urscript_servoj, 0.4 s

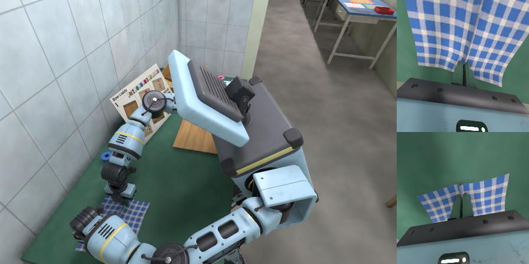R joints 129 1 -122 69 113 -64 173, 562 5 13, 0 1 -100, -92 39 1, 2. L joints 111 24 -89 64 83 -84 -70, 634 180 13, 1 1 -100, -93 37 0, 4. Torso joints 373. Base. Camera 371 554 912, -15 -71 -68, -98 18 3
servoj([2.2503, 0.0090, -2.1323, 1.2038, 1.9708, -1.1171, 3.0235]) # right
rq_move(249) # right
servoj([1.9306, 0.4111, -1.5551, 1.1237, 1.4549, -1.4673, -1.2278]) # left
rq_move(246) # left
set_torso([0.373])
set_base([0.000, 0.000, 0.0000])

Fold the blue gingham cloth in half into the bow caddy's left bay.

servoj([2.2524, 0.0119, -2.1258, 1.2065, 1.9753, -1.1273, 3.0151]) # right
rq_move(255) # right
servoj([1.9337, 0.4107, -1.5515, 1.1204, 1.4600, -1.4782, -1.2315]) # left
rq_move(255) # left
set_base([0.000, 0.000, 0.0001])
